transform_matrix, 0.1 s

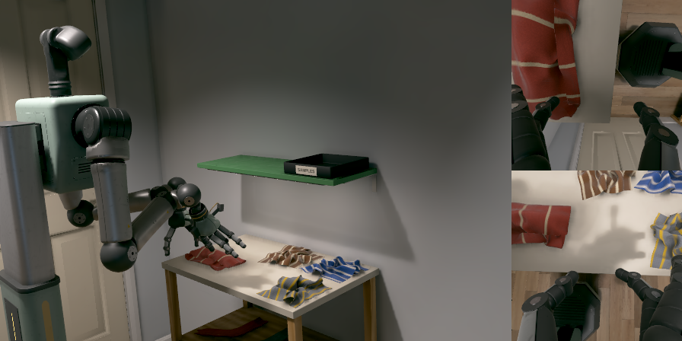R 442 -212 126, 45 2 -89, 12 -99 4, 55, tips 0 -37 145, 23 102 129, 0 36 147, -23 102 129. L 469 50 72, 0 0 -100, -100 3 0, 113, tips 0 67 145, 23 -103 129, 0 -64 147, -23 -98 133. Base. Camera -607 -1594 701, 66 73 -18, 74 -67 -6
right matrix: 0.885 0.122 0.449 0.442 0.127 -0.992 0.020 -0.212 0.447 0.039 -0.894 0.126; gripper: 0.055; thumb: 0.000 -0.037 0.145; index: 0.023 0.102 0.129; middle: 0.000 0.036 0.147; ring: -0.023 0.102 0.129
left matrix: -0.030 -1.000 -0.001 0.469 -1.000 0.030 -0.003 0.050 0.003 0.001 -1.000 0.072; gripper: 0.113; thumb: 0.000 0.067 0.145; index: 0.023 -0.103 0.129; middle: 0.000 -0.064 0.147; ring: -0.023 -0.098 0.133
base: 0.000 0.000 0.000

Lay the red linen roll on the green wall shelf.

right matrix: 0.879 0.238 0.413 0.455 0.249 -0.968 0.027 -0.206 0.406 0.079 -0.910 0.126; gripper: 0.061; thumb: 0.000 -0.040 0.145; middle: 0.000 0.039 0.147
left matrix: -0.022 -1.000 -0.002 0.478 -1.000 0.022 -0.011 0.058 0.011 0.002 -1.000 0.075; gripper: 0.096; thumb: 0.000 0.059 0.145; index: 0.023 -0.102 0.129; middle: 0.000 -0.053 0.147; ring: -0.023 -0.102 0.130
